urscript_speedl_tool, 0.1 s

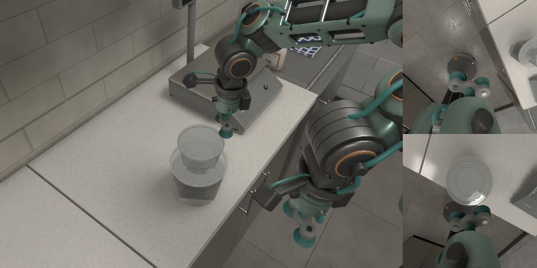R 82 556 552, -2 100 0, -16 0 99, 40. L 173 457 251, 0 100 0, -16 0 99, 40. Camera 830, 4 73 69, 100 -5 0

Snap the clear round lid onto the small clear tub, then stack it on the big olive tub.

speedl(in_tool([-0.011, -0.003, 0.003, 0.00, 0.00, 0.00]), a=5) # right
rq_move(0) # right
speedl(in_tool([0.000, 0.000, 0.000, 0.00, 0.00, 0.00]), a=5) # left
rq_move(0) # left
